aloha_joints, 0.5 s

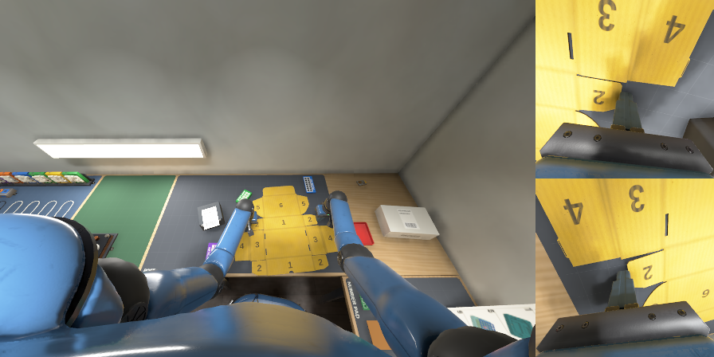R joints 1 28 46 10 -73 -18, 584 -191 24, 3 17 -99, -24 96 15, 0. L joints -6 8 74 -2 -78 20, 490 179 13, 7 3 -100, -24 97 1, 0. Torso joints 805. Base. Camera 104 11 925, 62 10 -78, 16 -99 0
[-0.107, 0.140, 1.295, -0.034, -1.367, 0.357, 0.00, 0.025, 0.489, 0.804, 0.175, -1.273, -0.318, 0.00, 0.805, 0.000, 0.000, 0.000]

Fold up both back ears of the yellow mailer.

[-0.107, 0.144, 1.283, -0.022, -1.358, 0.354, 0.00, 0.063, 0.512, 0.776, 0.403, -1.365, -0.396, 0.00, 0.805, 0.000, 0.000, 0.001]
